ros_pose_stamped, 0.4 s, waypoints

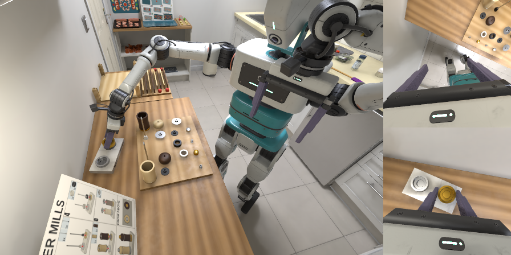R 638 -451 56, 38 -23 -90, -51 -86 0, 57. L 346 139 382, 0 0 -100, 0 -100 0, 128. Base. Camera 774 202 719, -53 -46 -71, -69 73 4
right_pose: {position: {x: 0.6382, y: -0.4514, z: 0.0557}, orientation: {x: 0.939, y: -0.259, z: 0.217, w: 0.060}}
right_gripper: {position: 0.0569}
left_pose: {position: {x: 0.3456, y: 0.1395, z: 0.3816}, orientation: {x: 1.000, y: 0.000, z: 0.000, w: 0.000}}
left_gripper: {position: 0.1280}
base: {forward: 0.0000, left: 0.0000, turn_left: 0.000}

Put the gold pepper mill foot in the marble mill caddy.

right_pose: {position: {x: 0.6390, y: -0.4502, z: 0.0557}, orientation: {x: 0.939, y: -0.259, z: 0.217, w: 0.060}}
right_gripper: {position: 0.0451}
left_pose: {position: {x: 0.3455, y: 0.1395, z: 0.3817}, orientation: {x: 1.000, y: 0.000, z: 0.000, w: 0.000}}
base: {forward: -0.0001, left: 0.0000, turn_left: 0.000}
